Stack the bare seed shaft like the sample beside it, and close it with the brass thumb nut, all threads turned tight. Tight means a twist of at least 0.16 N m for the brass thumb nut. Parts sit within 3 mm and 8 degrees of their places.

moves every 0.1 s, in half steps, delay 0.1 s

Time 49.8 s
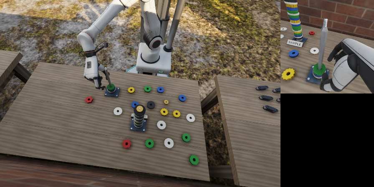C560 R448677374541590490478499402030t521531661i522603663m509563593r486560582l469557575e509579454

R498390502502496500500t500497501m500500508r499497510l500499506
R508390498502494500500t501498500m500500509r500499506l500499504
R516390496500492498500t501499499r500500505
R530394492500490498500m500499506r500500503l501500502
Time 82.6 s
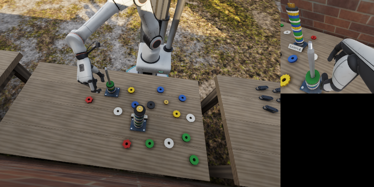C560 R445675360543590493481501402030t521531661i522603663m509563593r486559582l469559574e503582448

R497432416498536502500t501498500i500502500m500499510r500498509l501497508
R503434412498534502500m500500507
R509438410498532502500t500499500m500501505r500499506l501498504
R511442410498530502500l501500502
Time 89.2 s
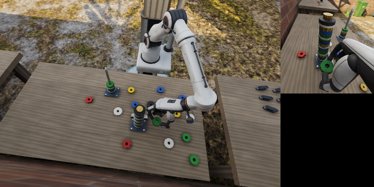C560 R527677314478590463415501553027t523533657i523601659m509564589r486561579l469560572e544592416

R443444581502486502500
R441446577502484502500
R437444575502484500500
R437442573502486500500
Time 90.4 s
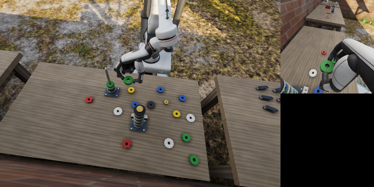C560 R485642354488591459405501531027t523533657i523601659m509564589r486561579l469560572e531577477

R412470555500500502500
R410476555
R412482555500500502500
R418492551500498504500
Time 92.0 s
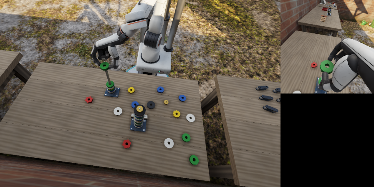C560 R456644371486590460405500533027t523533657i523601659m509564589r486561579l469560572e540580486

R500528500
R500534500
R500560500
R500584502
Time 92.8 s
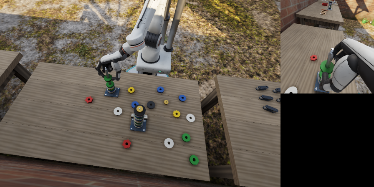C560 R456677371486590460405500532028t523533657i523600659m509564589r486561579l469560572e536578478

R500564500
R500532500
R500510502
hold
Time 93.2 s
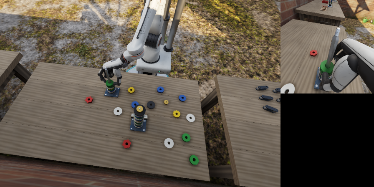C560 R457683371486590459405500532028t523533657i523600659m509564589r486561579l469560572e535577474

hold
Rt500506499i501494498
R502498506t500502500i500498500
R512490528t500499501i500500501
R524482546t498499502i499501503
R536474542500502500500t499498504i499502504
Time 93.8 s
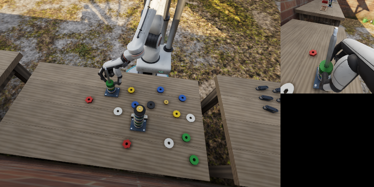C560 R459681376486590459405500533028t523532658i523600660m509564589r486561579l469560572e538578481

R546472524t498497504i499503503m500498506r500498505l501497503
R562482495502502498500t500498502m500497510l500498504
R574494473t500498501i500502500m500498512r500497510l501497508
R578512455502498498500t500499500m500500509l500499505
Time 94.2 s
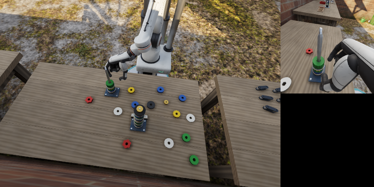C560 R470677378485590460406499535031t522530661i522603663m509561596r486559584l469557576e535580488

R576528447500492498500t500499500m499501506r500500505
R567542439500488498500m499500504r500500503l501500502
R557550433500486498500r500500503l501500502
R551554428500486496500l501500502
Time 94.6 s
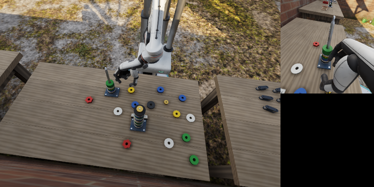C560 R485684366486590460405499530033t522529661i522604663m508562605r486558591l469556581e530577474

R547550428500488496500r500499502l500500503
R545554430500490498500
R541554438498492498500
R530554456
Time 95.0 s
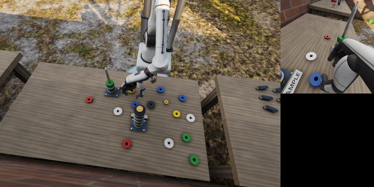C560 R496696351490591459403499523033t522529661i522604663m508561605r486557594l469556584e531577453

R518546474498496498500
R508526490
hold
hold
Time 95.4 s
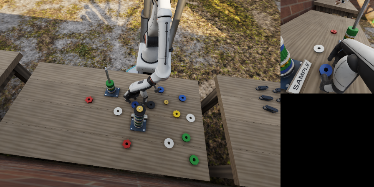C560 R499704345491591459402500521033t522529661i522604663m508561605r486557594l469556584e532578446

hold
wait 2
R498500500
hold
R498498500
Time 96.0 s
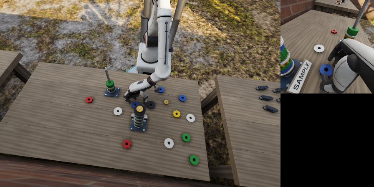C560 R499704345491591458402500521033t522529661i522604663m508561605r486557594l469556584e532578446

hold
hold
hold
R500516502
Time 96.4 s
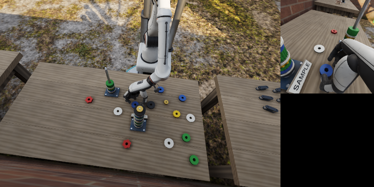C560 R499704345491590458402500521033t522529661i522604663m508561605r486557594l469556584e532578446

R502532502
R502532502
R500518502
R500506502
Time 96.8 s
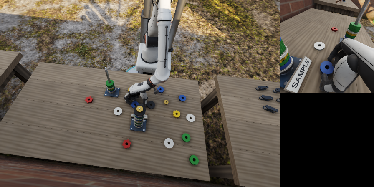C560 R499710345492590458402500521033t522529661i522604663m508561605r486557594l469556584e532579442

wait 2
R498502502t500503495i500499498
Rt500504499i500496499m500500499r500501499l501500499
Rt500508499i501492498m501500496r500500496l501500496
Rt501509499i502490497m501500495
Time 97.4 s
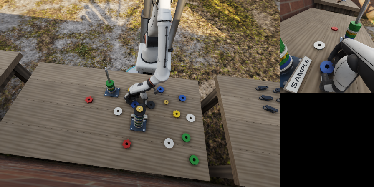C560 R499710346492590458402500521029t522532659i522602661m508562605r486557593l470556584e532579441

Ri501492497m500500495r500500496l501501496
Rm500500495r500500496l501501496
Rt501508497m500500496r500500496
Ri501493497m500500496r499501496l500501497
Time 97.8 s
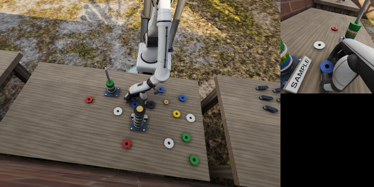C560 R499710346492591458402500521027t523533659i523600661m509562598r486557587l470557578e532579441

R500496500m500500496r499501496l500501497
R500490500
R496472502500502500500t500508497i501493497m500500496r500501496l500501497
R490444506500504500500
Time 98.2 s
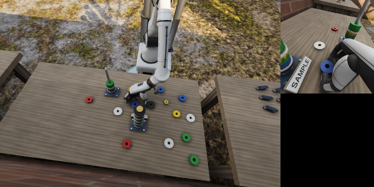C560 R499709345491591458402500521026t523533658i523600660m509562593r486557583l470558575e532579443

R480418510500506500500m500501497r500502498l500501498
R472404512500510500500
R464396514500514500500t501507498m500502498r499502499
R460400516500514500500
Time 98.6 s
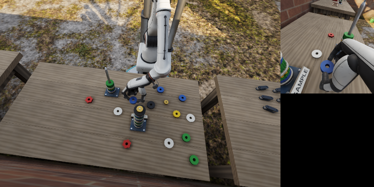C560 R494690348489590459404500527027t522533657i523601659m509563590r486559581l469559573e530577458

R456400516500514500500
R454398516500516502500r500502499
R454400516500516502500
R454398516500512502500
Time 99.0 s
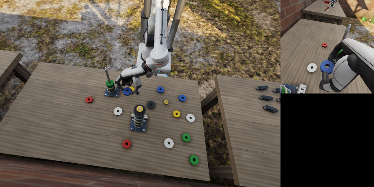C560 R485668351485590460407500537027t523533657i523601659m509564589r486561580l469559573e530576467

R454400520502508500500
R454398526500506502500
R452408534500508502500
R444418544500510502500
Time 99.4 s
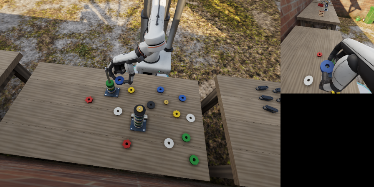C560 R475646357483590461409501542027t523533657i523601659m509564589r486561580l469559573e532577475

R434438551500514502500
R430466555500518502500
R438494547500518502500
R458520532502514502500
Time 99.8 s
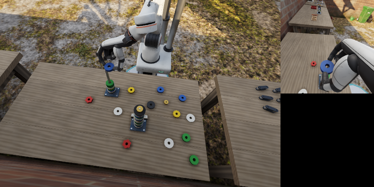C560 R461635368479590463414501551027t523533657i523601659m509564589r486561580l469559573e535578478

R476526518502510502500
R490514506
R498504502
hold
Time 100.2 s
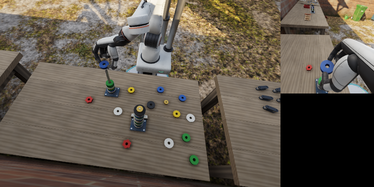C560 R456639371476590465417500556027t523533657i523601659m509564589r486561580l469559573e535578477

hold
hold
R502510500
R502522498
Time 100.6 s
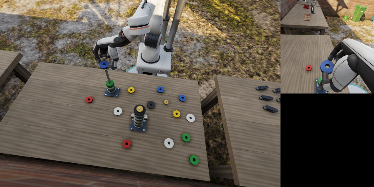C560 R456640371476591465417500556027t523533657i523601659m509564589r486561580l469559573e535578477

R502526498
R500526500
R500530502
R500534502
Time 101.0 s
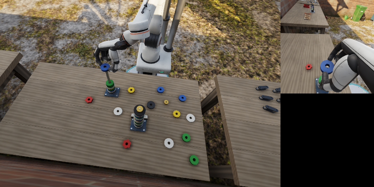C560 R456645371476591465417500556027t523533657i523601659m509564589r486561580l469559573e534577477

R500554500
R500576500
R500586502
R500584502
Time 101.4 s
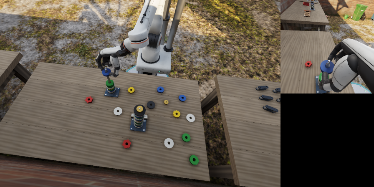C560 R456659371476591465417500556027t523533657i523601659m509564589r486561580l469559573e533577473

R500586502
R500580502
R500554500
R500530500
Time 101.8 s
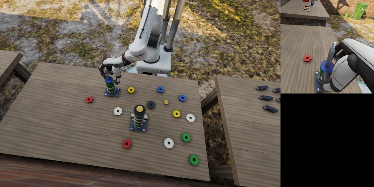C560 R457678371476591465417500556027t523533657i523601659m509564589r486561580l469559573e531576467

R500508502
hold
hold
R500500502t500506499i501495499
R504498506t500502500i500498500
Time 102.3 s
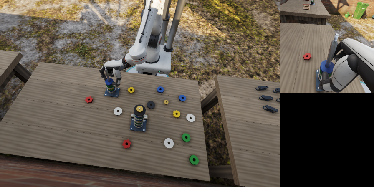C560 R457680371476590465417500556027t523533657i523600659m509564589r486561580l469559573e531576467

R520490526t500499501i500500501
R540484546500498500500t498499502i499501503
R552478538500494500500t499498503i499502503
R558480515500492500500t498497504m500498507r500500504l500500503
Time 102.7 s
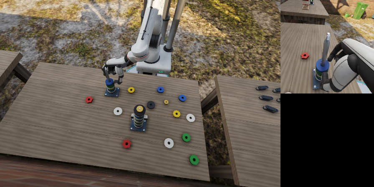C560 R463677377476590464416500555029t522532658i522601661m509564589r486561580l469559573e534578478

R566490481500490498500i500502500m500497510r500497508l501497507
R574500453502488498500t498498501i500502500m500498511r500498505l500498505
R565512429502486498500t499499500m500500509r500497508l501497507
R549522414500486498500t501499499m500501506r500498507l501499506
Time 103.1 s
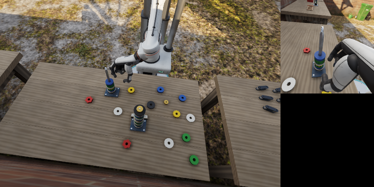C560 R477676371478590463413499548031t521530662i522604662m509561600r486559586l469557578e531577475

R521536408500484498500m500501504l501498504
R497548406500482498500t501499500l501500502
R475556412498482498500m500500501r500500501l500500501
R463560418498484498500r500500501
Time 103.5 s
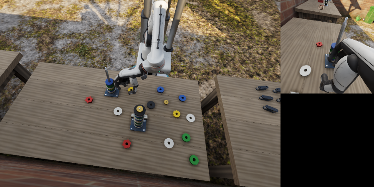C560 R480686349484591461407499537033t522529661i522604662m509562605r486557593l470555584e529577455

R457566424498484498500
R457566432496484500500
R468560454496488502500
R480552470
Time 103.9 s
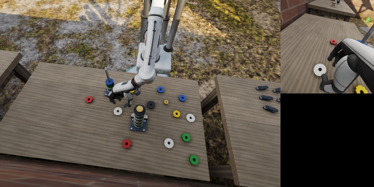C560 R472700336489591460404500528033t522528661i522604662m509562605r486557594l469556584e526581437

R490528488498498500500
R496508496
hold
hold
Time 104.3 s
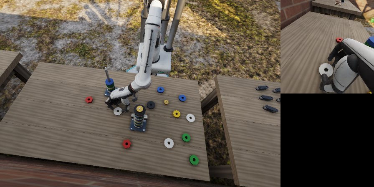C560 R470705333489591459403500526033t522528661i522604662m509562605r486557594l469556584e524582433

R500510500
R500522500
R500522500
R500514502
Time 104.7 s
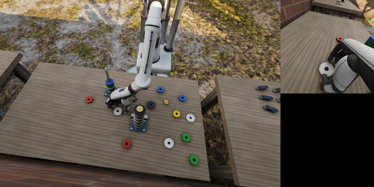C560 R470708333489591459403500526033t522528661i522604662m509562605r486557594l469556584e524583431

R500506502
hold
R500500502
hold
Rt501503495i501498495
Rt501505494i501495494
hold
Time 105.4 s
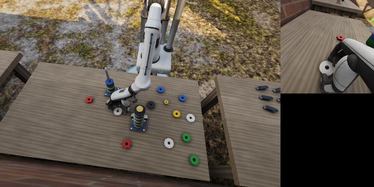C560 R470710333489591459403500526028t523532656i523601657m509562605r486557594l469556584e524583430

Rt501503497i501496498
Rt499499503i500498500
Rt500503503i501495499m500500497r500501497l501500498
Rt500508501i501492498m500500495r500500496l501501496
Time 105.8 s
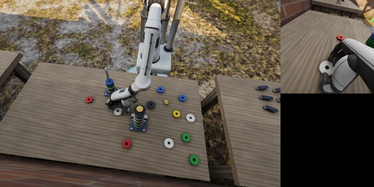C560 R470710333489591459403500526029t523531658i523600657m509562605r486557593l470556584e524583430

Rt500510499r500500496
Rt500510496i501492496m500500495r500500496l501501496
Rm500500496r500500496l501501497
Rt501510496m500500496r500500496l501501497
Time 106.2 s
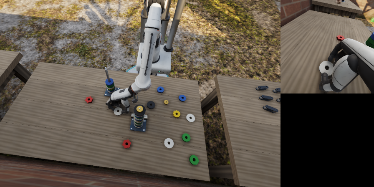C560 R470710333489591459403500526029t523531658i523601657m509562597r486557587l470557578e524583430

R498496502m500500496r500501496l500501497
Rm500500496r500501496l500501497
R500494500m500500496r500501496l500501497
R502486502m500500496r499501496l500501497
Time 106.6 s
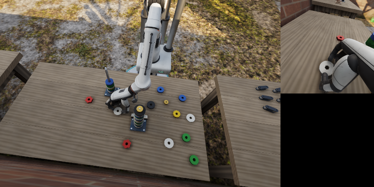C560 R470709333489591459403500526029t523531658i523601656m509562592r486558582l470558575e524583430

R506464512500502500500
R514442524500506500500m500502497r499502498l500501498
R524430538500510500500
R532422550500514500500
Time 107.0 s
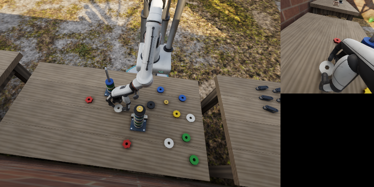C560 R473698338487590459405500530029t523531658i523601656m509564589r486560580l469560572e527580440

R535420558500518500500i501492498r500502499
R535422558502520500500
R530420554502522498500
R524412548500524498500
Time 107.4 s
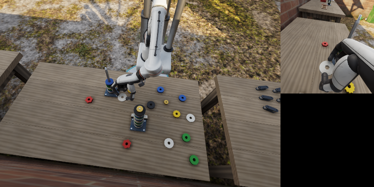C560 R481678351480590461411500546030t523532658i523601657m509564589r486561579l469560572e530577456

R510410536502528498500
R498404526502530500500
R484404514502528500500
R474404510502528498500
